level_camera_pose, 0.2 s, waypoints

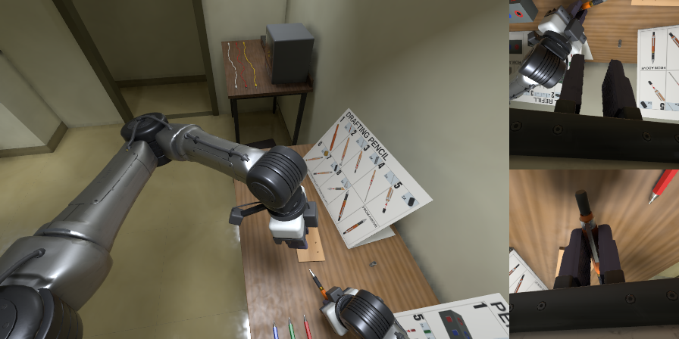R 208 672 76, -5 97 23, -87 7 -49, 12. L 88 426 168, 31 93 -18, 23 11 97, 22. Base. Camera 752, 0 78 63, 100 0 0
R552668269495597523413507451012 L522606292531593482523511597022 B500500500

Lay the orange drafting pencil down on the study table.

R554676267499600503414501449000
